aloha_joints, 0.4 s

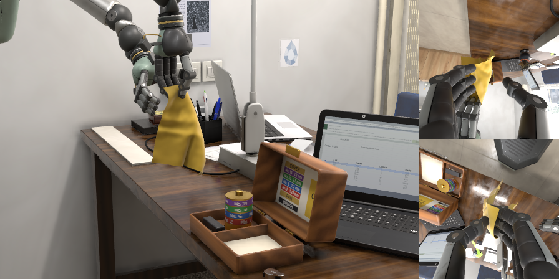R joints 108 3 -114 100 -71 10 64, 476 1 277, 7 -11 -99, -51 85 -13, 0, tips 0 -8 144, 23 7 146, 0 9 146, -23 8 146. L joints 82 68 -113 116 -20 11 -32, 477 153 222, 21 -73 -65, 96 27 0, 49, tips 0 34 145, 23 -32 147, 0 -32 146, -23 -33 147. Torso joints 831. Base. Camera 113 -1430 529, 28 93 -24, 96 -29 0
[1.427, 1.191, -1.976, 2.017, -0.356, 0.192, -0.561, 0.39, 0.000, 0.034, 0.145, 0.023, -0.032, 0.147, 0.000, -0.032, 0.146, -0.023, -0.033, 0.147, 1.893, 0.054, -1.987, 1.752, -1.246, 0.182, 1.116, 0.00, 0.000, -0.008, 0.144, 0.023, 0.007, 0.146, 0.000, 0.009, 0.146, -0.023, 0.008, 0.146, 0.831, 0.000, 0.000, 0.000]

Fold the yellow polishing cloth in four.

[1.428, 1.193, -1.975, 2.019, -0.357, 0.193, -0.558, 0.40, 0.000, 0.035, 0.145, 0.023, -0.034, 0.147, 0.000, -0.033, 0.146, -0.023, -0.033, 0.146, 1.911, 0.025, -2.012, 1.716, -1.236, 0.249, 1.403, 0.00, 0.000, -0.007, 0.143, 0.023, 0.006, 0.146, 0.000, 0.007, 0.146, -0.023, 0.009, 0.146, 0.829, 0.000, 0.000, 0.000]
